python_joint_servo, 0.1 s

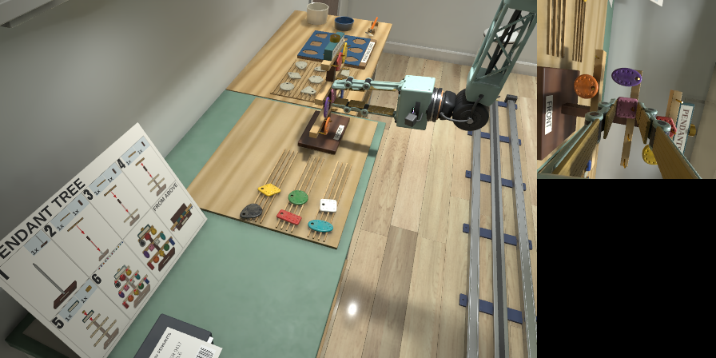R joints 38 54 121 131 81 -86, 866 -326 1034, 98 19 -10, 10 2 100, 43. Torso joints 160. Base. Camera 479 644 1656, 40 -61 -68, -84 -55 0
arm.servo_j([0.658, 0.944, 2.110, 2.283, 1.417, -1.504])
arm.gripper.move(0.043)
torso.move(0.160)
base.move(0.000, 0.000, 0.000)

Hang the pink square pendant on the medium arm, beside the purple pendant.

arm.servo_j([0.656, 0.962, 2.105, 2.290, 1.453, -1.519])
arm.gripper.move(0.038)
